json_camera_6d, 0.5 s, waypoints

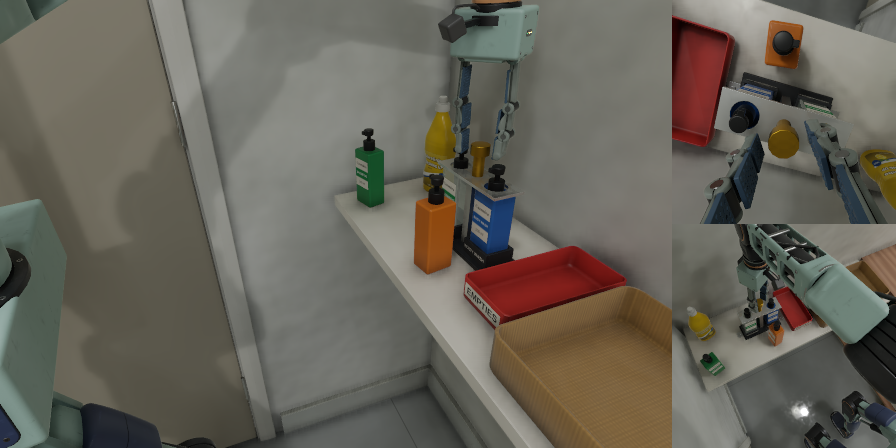R 220 -126 653, 6 86 50, -76 -28 58, 46. Camera 421, -6 -86 -50
{"arm": {"position": [0.220, -0.126, 0.653], "rotation": [-0.643, 0.417, -0.642, -0.763, -0.280, 0.583], "gripper": 0.046}}

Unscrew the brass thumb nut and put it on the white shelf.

{"arm": {"position": [0.220, -0.126, 0.652], "rotation": [-0.644, 0.417, -0.642, -0.763, -0.280, 0.583], "gripper": 0.007}}
